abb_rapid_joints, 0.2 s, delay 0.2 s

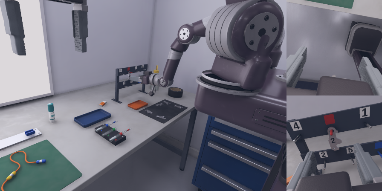R joints 3 72 29 66 -4 -69 1, 676 -207 172, 99 2 -14, 2 -100 0, 68. L joints 47 10 7 108 0 55 -47, 298 447 424, 0 0 -100, 0 -100 0, 94. Torso joints 793. Base. Camera -23 582 465, 58 -73 -37, -76 -65 8
T_ROB_R: MoveAbsJ [3.3,72.1,29.0,65.9,-4.5,-69.1,1.2], vmax, fine, tool0;
T_ROB_R: g_MoveTo 67.6;
T_ROB_L: MoveAbsJ [47.5,10.3,6.6,108.0,0.0,55.1,-47.5], vmax, fine, tool0;
T_ROB_L: g_MoveTo 94.0;
Set_torso [793.2];
Set_base [0.0,0.0,0.0];

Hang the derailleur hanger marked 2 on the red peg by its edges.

T_ROB_R: MoveAbsJ [4.1,63.6,36.3,76.4,-5.2,-78.6,0.9], vmax, fine, tool0;
T_ROB_R: g_MoveTo 93.6;
T_ROB_L: MoveAbsJ [47.4,10.3,6.6,108.0,0.0,55.2,-47.4], vmax, fine, tool0;
